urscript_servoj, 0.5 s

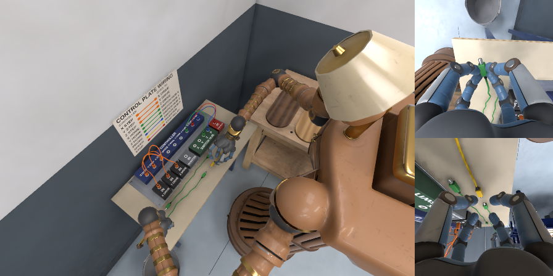R joints 54 70 -113 135 51 -60 -27, 479 -11 79, 17 47 -87, -45 82 35, 43, tips 0 -32 179, 31 0 179, 0 31 179, -31 0 179. L joints 85 77 -103 115 72 -84 -105, 534 484 71, 1 0 -100, 74 68 1, 13, tips 0 16 176, 14 -8 175, 2 -16 176, -13 8 173. Torso joints 393. Base. Camera 230 510 1221, 28 -46 -84, -86 -50 -1
servoj([0.9369, 1.2251, -1.9684, 2.3500, 0.8908, -1.0439, -0.4727]) # right
rq_move(199) # right
set_thumb([0.000, -0.032, 0.179]) # right
set_index([0.031, 0.000, 0.179]) # right
set_middle([0.000, 0.031, 0.179]) # right
set_ring([-0.031, 0.000, 0.179]) # right
servoj([1.4755, 1.3372, -1.7915, 2.0025, 1.2556, -1.4696, -1.8313]) # left
rq_move(238) # left
set_thumb([0.000, 0.016, 0.176]) # left
set_index([0.014, -0.008, 0.175]) # left
set_middle([0.002, -0.016, 0.176]) # left
set_ring([-0.013, 0.008, 0.173]) # left
set_torso([0.393])
set_base([0.000, 0.000, 0.0000])

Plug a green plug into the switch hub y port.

set_thumb([0.000, -0.031, 0.179]) # right
servoj([1.4246, 1.4334, -1.6272, 2.1502, 1.4210, -1.5911, -1.6823]) # left
rq_move(255) # left
set_thumb([0.001, -0.010, 0.157]) # left
set_index([-0.021, 0.019, 0.145]) # left
set_middle([-0.001, 0.020, 0.147]) # left
set_ring([0.014, -0.019, 0.151]) # left
set_base([0.000, 0.000, -0.0002])
